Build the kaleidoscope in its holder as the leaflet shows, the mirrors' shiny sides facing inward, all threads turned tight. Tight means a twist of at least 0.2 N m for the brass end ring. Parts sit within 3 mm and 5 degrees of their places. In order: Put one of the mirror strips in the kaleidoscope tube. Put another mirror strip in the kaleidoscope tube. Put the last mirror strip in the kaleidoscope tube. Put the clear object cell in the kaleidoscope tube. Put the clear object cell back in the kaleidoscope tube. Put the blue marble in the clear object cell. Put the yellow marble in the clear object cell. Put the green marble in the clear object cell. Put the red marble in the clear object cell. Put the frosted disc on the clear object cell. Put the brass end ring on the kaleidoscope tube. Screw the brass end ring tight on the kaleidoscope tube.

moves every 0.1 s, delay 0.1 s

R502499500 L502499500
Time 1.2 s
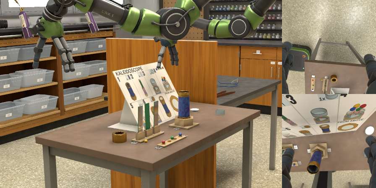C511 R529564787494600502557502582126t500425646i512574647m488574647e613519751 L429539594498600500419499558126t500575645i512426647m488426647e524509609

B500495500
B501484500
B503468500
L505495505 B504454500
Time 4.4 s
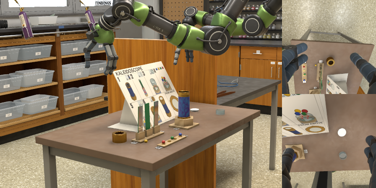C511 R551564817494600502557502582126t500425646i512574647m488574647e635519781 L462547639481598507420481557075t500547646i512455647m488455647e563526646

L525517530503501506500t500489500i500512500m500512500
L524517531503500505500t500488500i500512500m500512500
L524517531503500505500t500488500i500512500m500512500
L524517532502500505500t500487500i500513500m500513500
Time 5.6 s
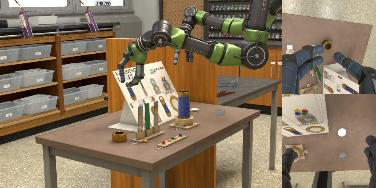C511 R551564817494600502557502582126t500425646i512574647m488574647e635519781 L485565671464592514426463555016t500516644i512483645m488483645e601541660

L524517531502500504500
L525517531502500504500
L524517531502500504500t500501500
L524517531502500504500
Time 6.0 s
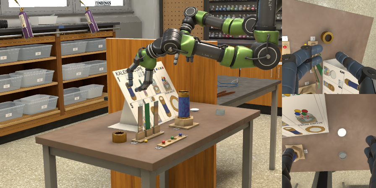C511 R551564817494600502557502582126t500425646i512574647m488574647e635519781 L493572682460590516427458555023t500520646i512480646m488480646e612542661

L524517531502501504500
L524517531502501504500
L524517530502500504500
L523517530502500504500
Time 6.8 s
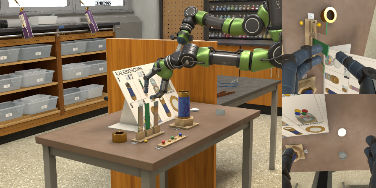C511 R551564817494600502557502582126t500425646i512574647m488574647e635519781 L508583702453586519431451554024t500521646i512480646m488480646e628540657

hold
hold
hold
hold
hold
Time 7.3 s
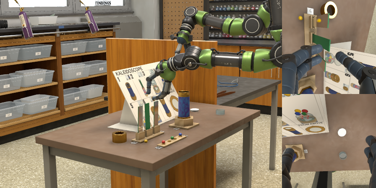C511 R551564817494600502557502582126t500425646i512574647m488574647e635519781 L510584705452585520432449553024t500521646i512480646m488480646e630540655

hold
L501499499
hold
L502499499
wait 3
L499500500499500496500
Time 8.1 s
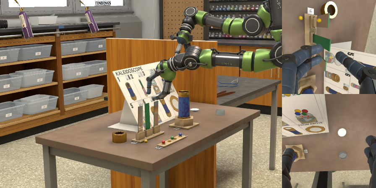C511 R551564817494600502557502582126t500425646i512574647m488574647e635519781 L510584705452585520432450553024t500521646i512480646m488480646e630540655

L497502502497500492500
L492504503493500484500
L490507504490500477500
L487508504487500471500
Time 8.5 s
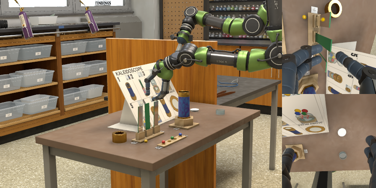C511 R551564817494600502557502582126t500425646i512574647m488574647e635519781 L509586705462591516427460556024t500521646i512480646m488480646e626541657

L487509505486500469500
L488510504488500472500
L491511503491500478500
L496512501494500487500
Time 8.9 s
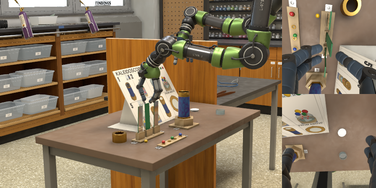C511 R551564817494600502557502582126t500425646i512574647m488574647e635519781 L505590707495600501419496559024t500521646i512480646m488480646e605541664

L499512500497500494500t500496500i500504500m500504500
L502510500499500498500t500496498i500503499m500503499
L501507500t500488495i500509497m500509497
Lt500495500i500504500m500504500
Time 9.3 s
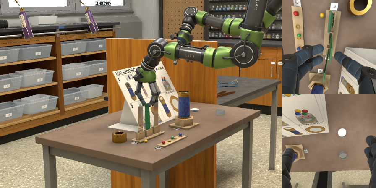C511 R551563817494600502557502582126t500425646i512574647m488574647e635519781 L504594707504600497419505559018t500517645i512483646m488483646e597540667

Lt500499502
Lt500501503i500501502m500501502
Lt500497501i500503501m500503501
Lt500495500i500504500m500504500
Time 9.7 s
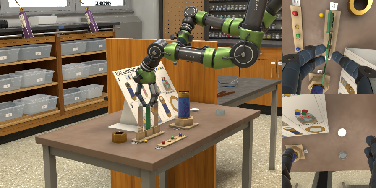C511 R551564817494600502557502582126t500425646i512574647m488574647e635519781 L504595707504600497419505559010t500514646i512486647m488486647e597540667

Lt500495500i500505500m500505500
Lt500495500i500505500m500505500
Lt500495500i500505500m500505500
Lt500498499m500501499
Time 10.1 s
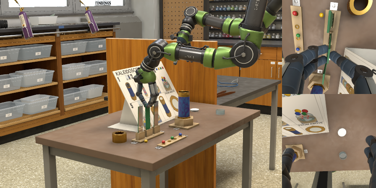C511 R551564817494600502557502582126t500425646i512574647m488574647e635519781 L504595707504600497419505559001t500509646i512491647m488491647e597540667

Lt500486493i500511495m500511495
Lt500474484i500520489m500521489
Lt500468477i500526484m500527485
L501494499i500525485m500526485
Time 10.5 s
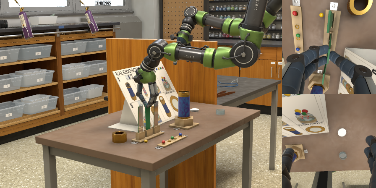C511 R551564817494600502557502582126t500425646i512574647m488574647e635519781 L504595707504600497419505559000t500506645i512493646m488492646e597540667

L502488499i500526485m500526485
L501477500t500470479
L501468500
L501462500
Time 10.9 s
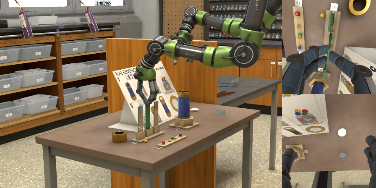C511 R551564817494600502557502582126t500425646i512574647m488574647e635519781 L504590707504600497419505559000t500506644i512493646m488492646e597540667

L501461500
L501468500
L501477499
L502487499
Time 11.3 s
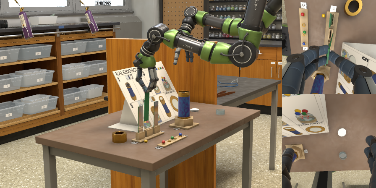C511 R551564817494600502557502582126t500425646i512574647m488574647e635519781 L504578707504600497419505559000t500506644i512493646m488492646e595540668

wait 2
L501499500
hold
L501498500
L501493500500502500500
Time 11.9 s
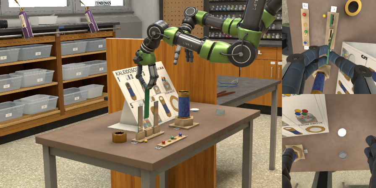C511 R551564817494600502557502582126t500425646i512574647m488574647e635519781 L504576707504600497419505559000t500506644i512493646m488492646e595540668

L502486501500505500500
L503472502500510500500
L505460504499515500500
L508450507499519500500
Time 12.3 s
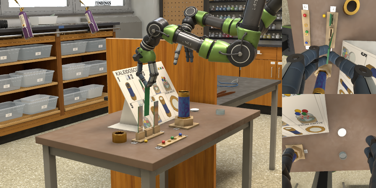C511 R551564817494600502557502582126t500425646i512574647m488574647e635519781 L504572707504600497422505563000t500506644i512493646m488492646e594539668

L512448511499522500500
L520455519499524500500
L528466527499525499500t500471480i500526484
L537480536498525499500
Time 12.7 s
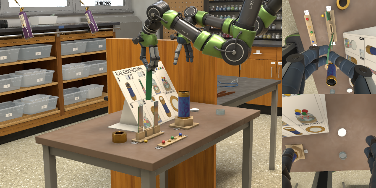C511 R551564817494600502557502582126t500425646i512574647m488574647e635519781 L508555711502600495440505580000t500506644i512493646m488492646e589538671

L543490542498525499500
L548497546499525499500
L549499547499525499500
L549500548499524499500
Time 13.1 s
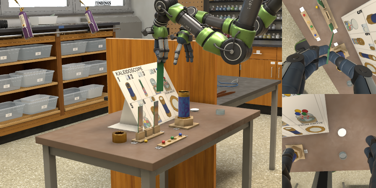C511 R551564817494600502557502582126t500425646i512574647m488574647e635519781 L521550724501600492466508594000t500506644i512493646m488492646e591538674

L548501547499524498500
L543503543499522498500
L537504536499520498500
L528505527499515499500
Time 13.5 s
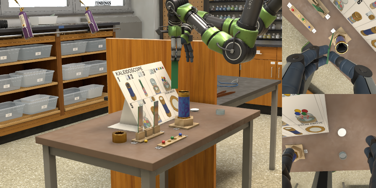C511 R551564817494600502557502582126t500425646i512574647m488574647e635519781 L537551740499599490495510599000t500506644i512493646m488492646e594538679

L520505518500510499500
L511504509500505499500
hold
hold
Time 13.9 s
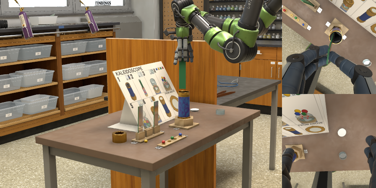C511 R551564817494600502557502582126t500425646i512574647m488574647e635519781 L545553748499599489509511599000t500506644i512493646m488492646e595538681

hold
hold
L501501499
L502503498t500471481i500527484m500527484
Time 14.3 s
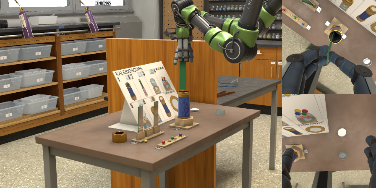C511 R551564817494600502557502582126t500425646i512574647m488574647e635519781 L545553748499599489510511599000t500506644i512493646m488492646e595538681

L502505497
L503506497
L502506498
L502506498
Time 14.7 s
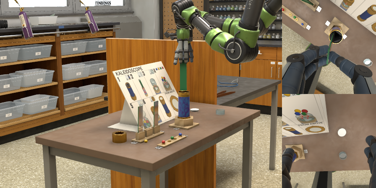C511 R551564817494600502557502582126t500425646i512574647m488574647e635519781 L545555748499599489510511599000t500506644i512493646m488492646e596538680

L502506499
L502507499
L501507499
L501507499
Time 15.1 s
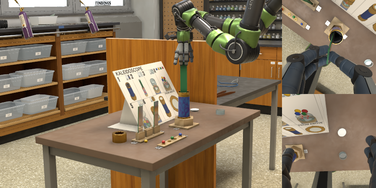C511 R551564817494600502557502582126t500425646i512574647m488574647e635519781 L546557748499599489509511599000t500506644i512493646m488492646e597539679

L501506499
L501506499
L501505499
hold
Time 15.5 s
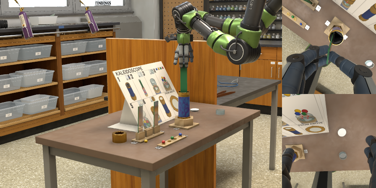C511 R551564817494600502557502582126t500425646i512574647m488574647e635519781 L546560748499599489510511599000t500506644i512493646m488492646e597539678

hold
hold
L501506500
L501514500
L501528499
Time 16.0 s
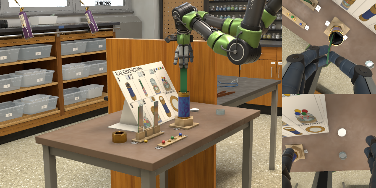C511 R551564817494600502557502582126t500425646i512574647m488574647e635519781 L546561748499599489509511599000t500506644i512493646m488492646e598539678

L501539499
L501546499
L501547499500500501500
L501542499
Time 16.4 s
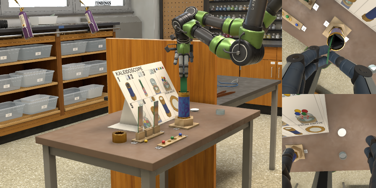C511 R551564817494600502557502582126t500425646i512574647m488574647e635519781 L546573748500599489509511599000t500506644i512493646m488492646e600540675

L501534499
L501522500
L501513499500500500500t500478487i500521488m500521489
L501506499t500492497i500508497m500508497
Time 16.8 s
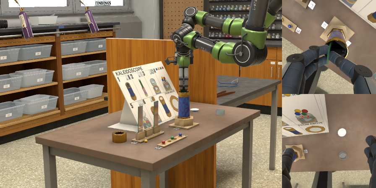C511 R551564817494600502557502582126t500425646i512574647m488574647e635519781 L546586748499599488509512599000t500506644i512493646m488492646e602540673

Lt500501500i500499500m500499500
Lt500502500i500498500m500498500
Lt500503500i500497500m500497500
Lt500503500i500496500m500496500
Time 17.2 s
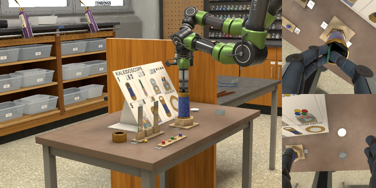C511 R551564817494600502557502582126t500425646i512574647m488574647e635519781 L546587748499599488510512599001t500508645i512491647m488490647e602540673

Lt500506500i500494500m500494500
hold
Lt500504500m500498500
Li500499500
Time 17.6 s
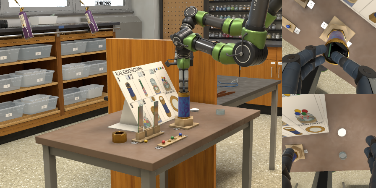C511 R551564817494600502557502582126t500425646i512574647m488574647e635519781 L546587748499599488510512599011t500514645i512486646m488485647e602540673

hold
hold
R507500500502501501500t500508500i500492500m500492500 L501497500t500506500i500495500m500495500
R514501502504503501500t500512500i500488500m500488500 L501494499
R528502504507506502500t500511500i500489500m500489500 L498490495501498503500
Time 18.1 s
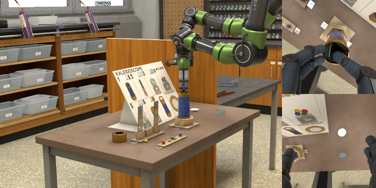C511 R551564817494600502557502582126t500427646i512572647m488572647e635520780 L546587748499599488510512599015t500516645i512484646m488484647e602540673

R541502507510509503500t500510499i500490499m500490499 L494489489503495506500
R555503509513511505500t500511500i500489500m500489500 L487490480506490511500
R563504510514513506500t500511500i500489500m500489500 L481492471509486514500
R567505511513514506500t500512500i500488500m500488500 L473496460512481517500
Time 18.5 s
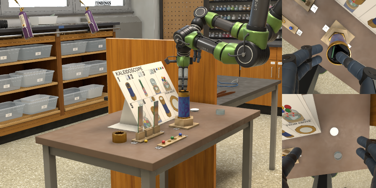C511 R563565820491599513565495576098t500442646i512557647m488557647e647529774 L543584745494599491504509600024t500521645i512480647m488480647e605541670

R568505512511514505500t500511500i500489500m500489500 L467500453513477518500
R567505513509514505500t500511500i500489500m500489500 L461502448514474518500
R567506513508514505500t500503500i500498500m500498500 L459503446515472516500
R567506513507514506500t500515498i500488499m500488499 L458503445516472513500
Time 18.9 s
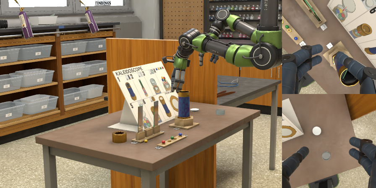C511 R586566824488595528577491564071t500455646i512543647m488543647e666538763 L532583730475597502479492597024t500521645i512480647m488480647e617542658

R568506513506514506500t500505500i500495500m500495500 L458504444516472511500
R568505512506514507500t500514498i500488499m500488499 L458504444516473510500
R568505512506514507500t500497500i500501500m500501500 L458504445516473509500
R568505512506513507500i500502500m500502500 L462504449516475508500
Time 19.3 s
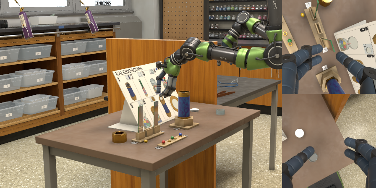C511 R609568829486592537587493549052t500465645i512535646m488535646e681542750 L517584712461592510451470582024t500521645i512480647m488480647e626541655

R567506513505513507500t500494501 L466503455514478506500
R567506513505513507500 L474502466511484505500
R566506513505513507500 L482501476507489503500
R562505512504512507500 L490501487504494502500
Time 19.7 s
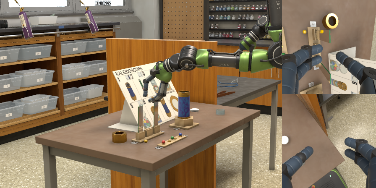C511 R632570833484588545594499535057t500462645i512536646m488536646e688541736 L505585697451586514435453560024t500521645i512480647m488480647e627541658

R554504510503510506500
R541503507503508504500
R528502505502506503500
R515501502
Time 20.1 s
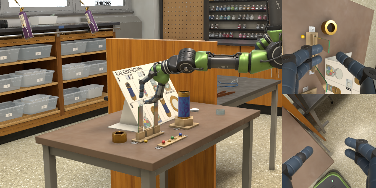C511 R652572837483585551597506523058t500462646i512537646m488537646e686540729 L502586693449585515433450555024t500521645i512480647m488480647e627541658

R507500501
R502500500
hold
hold
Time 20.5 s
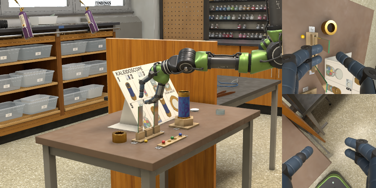C511 R655572838483584552598507521058t500462646i512537646m488537646e685540728 L502586693449585515433450555024t500521645i512480647m488480647e627541658

L500500500499500496500
L497501501497500491500
L493502502495500483500
L489504503492500476500
L487505502491499470500
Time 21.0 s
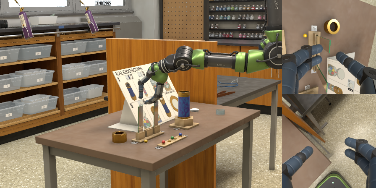C511 R655572838483584552598507520058t500462646i512537646m488537646e685540728 L501586694457589512429458556024t500521645i512480647m488480647e622541659

L486506502490499467500
L488507502491499471500
L491509502492499477500
L496511501495500486500
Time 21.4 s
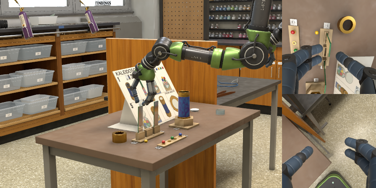C511 R655572838483584552598507521058t500462646i512537646m488537646e685540728 L497589695491600501419492559024t500521645i512480647m488480647e601541664

L499512500498500492500t500497500i500504500m500504500
L501510500t500497499i500503499m500503499
L501507500t500488496i500509497m500510497
L501504500t500496500i500504500m500505500
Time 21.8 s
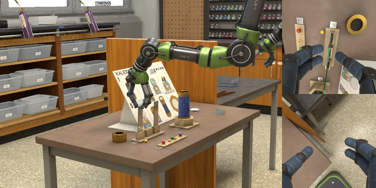C511 R655572838483584552598507521058t500462646i512537646m488537646e685540728 L496593695505600497419505558020t500519645i512482646m488482647e592539666

hold
Lt500501503i500501502m500502502
Lt500498502i500503501m500504501
Lt500496500i500504500m500505500
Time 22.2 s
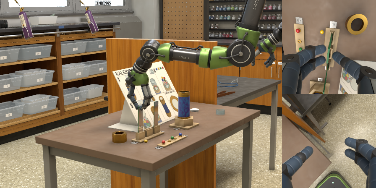C511 R655572838483584552598507520058t500462646i512537646m488537646e685540728 L496595695505600497419505558011t500515645i512486646m488487647e592539666

L501499499t500494500i500505500m500506500
Lt500494500i500505500m500506500
Lt500495500i500505500
Lt500496498i500503499m500504498
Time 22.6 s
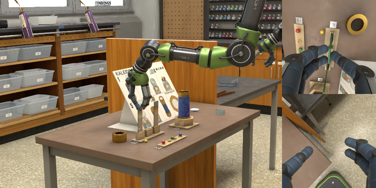C511 R655572838483584552598507520058t500462646i512537646m488537646e685540728 L496595695505600497419505558001t500510646i512491647m488492647e592539666

Lt500484491i500512494m500514493
Lt500473482i500521488m500523487
Lt500468478i500525485m500527484
L501494499t500470479m500527484
L501488499
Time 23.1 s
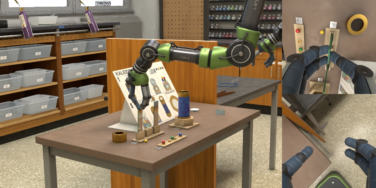C511 R655572838483584552598507520058t500462646i512537646m488537646e685540728 L496595695505600497419505559000t500507644i512493646m488494647e592539666

L501477500
L501468500
L500462500
L500461500
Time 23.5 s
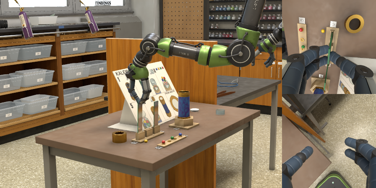C511 R655572838483584552598507520058t500462646i512537646m488537646e685540728 L496587695504600497419505559000t500507644i512493646m488494647e592539666

L501468499
L501477499
L501487499
hold
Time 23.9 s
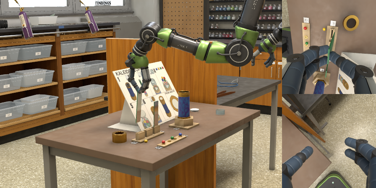C511 R655572838483584552598507520058t500462646i512537646m488537646e685540728 L496577695504600497419505559000t500507644i512493646m488494647e590539667

hold
L501499500t500471481m500528483
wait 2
B498506500
B495518500
